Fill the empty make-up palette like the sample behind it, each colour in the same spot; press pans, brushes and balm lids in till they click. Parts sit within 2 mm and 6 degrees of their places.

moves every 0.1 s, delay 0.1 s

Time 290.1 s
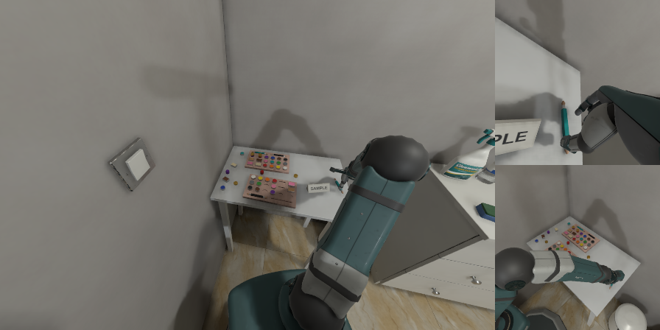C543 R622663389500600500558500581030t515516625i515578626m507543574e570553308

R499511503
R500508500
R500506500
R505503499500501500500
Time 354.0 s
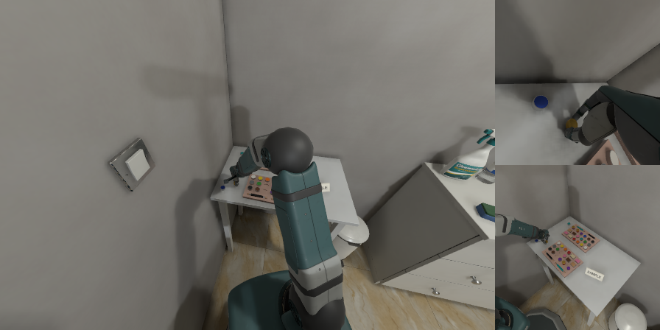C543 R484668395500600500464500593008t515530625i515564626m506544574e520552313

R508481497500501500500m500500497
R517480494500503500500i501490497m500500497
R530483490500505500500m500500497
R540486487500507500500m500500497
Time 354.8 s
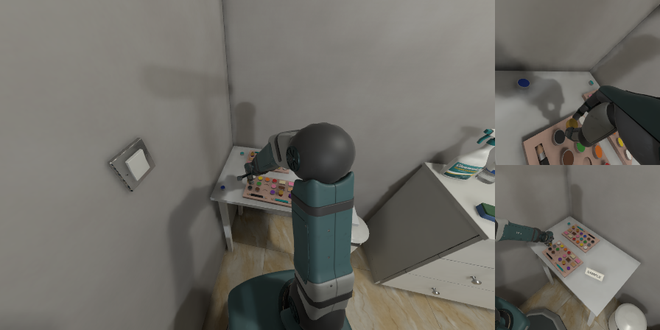C543 R505656388500600500477500597008t515531624i516564625m507544567e530542299

R548498485500510500500
R548499485500510499500m500501497
R549501485499511499500
R549502485499511500500
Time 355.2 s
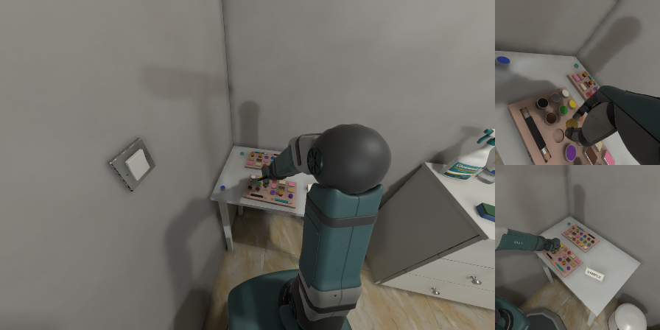C543 R524655381500600501492499600008t515531624i516564625m507544564e536539292

R549503485500512500500
R548505485500511499500
R540506487500509499500
R531506490500508500500
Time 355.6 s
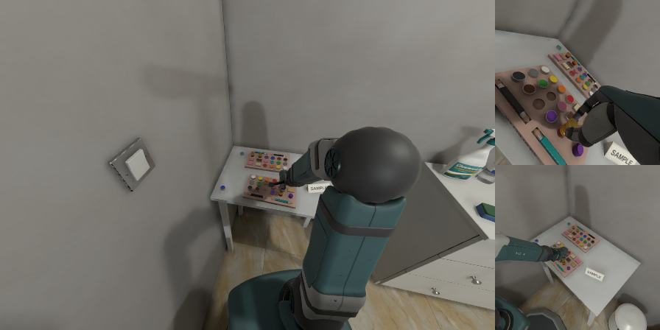C543 R544657375500600500509500600008t515531624i516564625m507545563e540537288

R521506494500505500500
R514505496499503499500
R507503498
hold
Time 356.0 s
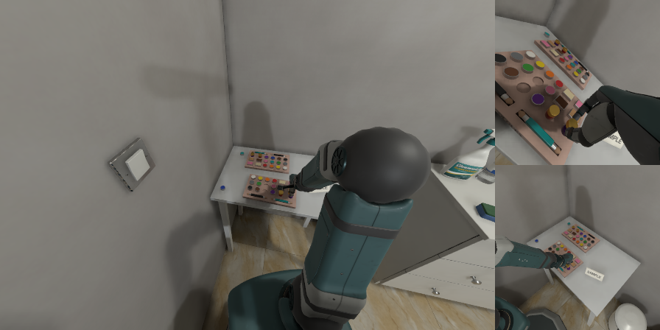C543 R553659371500600500517500598008t515531624i516564625m507545563e543537288

R501500500
hold
hold
R500501500
R500503500
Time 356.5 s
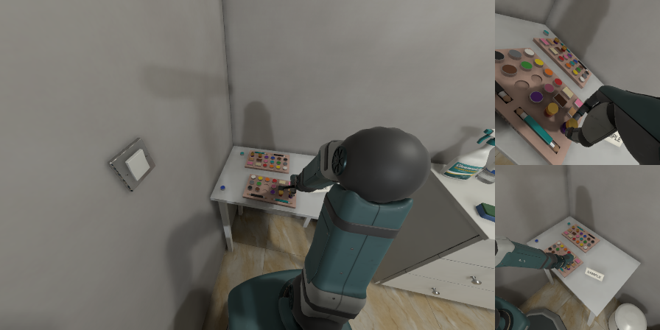C543 R554659371500600500517500598008t515531624i516564625m507545563e543537289

R500504500
R500504500
R500505500
R500505500
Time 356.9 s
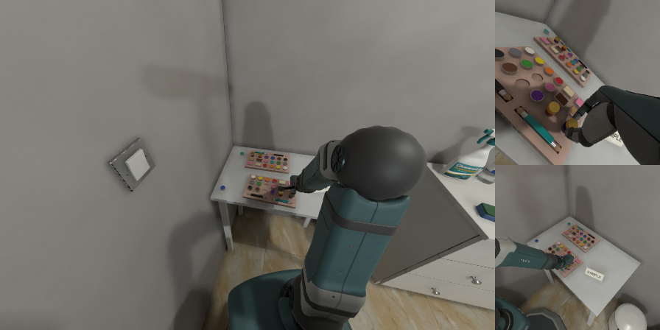C543 R554661371500600500517500598008t515531624i516564625m507545563e543538290

R500503500
Rt501508498i501492498
Rt500503499i500497499
Rt500499500i500501500
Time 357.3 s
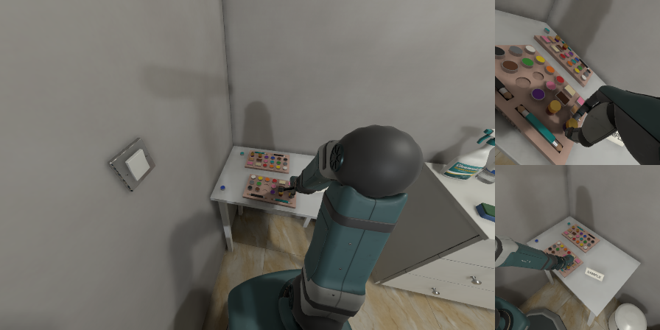C543 R554662371500600500517500598008t515531624i516564625m507545563e543538291

Rt500497500i500503500
Rt500496500i500504500
hold
Rt500497500m500499503
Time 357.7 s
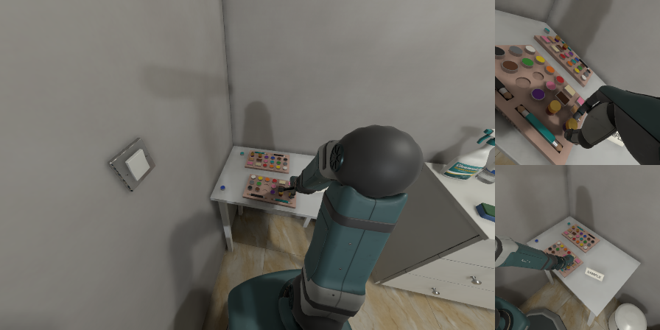C543 R554662371500600500517500598014t515527624i515568625m507545563e543538291

Rm500499507
R500499500t500495500i500504500m500499509
R500494500
R500489500m500500502
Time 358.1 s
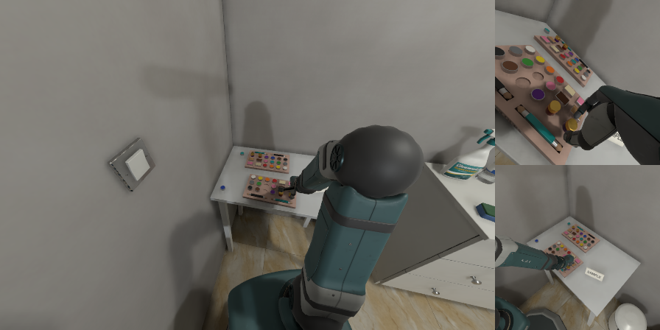C543 R554662371500600500517500598018t515524624i515571625m507543570e543538291

R500492500m500500502
R500497500500500500500m500500503
hold
hold
